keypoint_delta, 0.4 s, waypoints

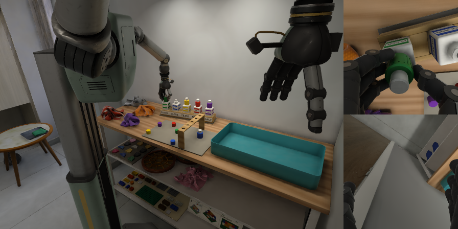R 227 159 371, 0 100 0, 0 0 100, 126, tips 0 -75 145, 23 74 147, 0 74 147, -23 74 147. L -70 535 1510, 0 100 0, 71 0 -71, 31, tips 0 23 145, 23 -18 146, 0 -25 147, -23 -18 146. Base. Camera 670, -2 41 91, 100 5 0

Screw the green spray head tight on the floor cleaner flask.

R500500500500500500500500500 L500500501498500492501500506t500502500i500499500m500498499r500498500 B500500500
